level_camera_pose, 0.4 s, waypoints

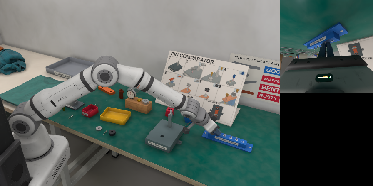R 355 702 893, 67 71 21, -33 3 94, 5. Camera 746, 0 49 87, 100 0 0
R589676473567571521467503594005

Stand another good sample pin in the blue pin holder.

R589676473567571521467503594020
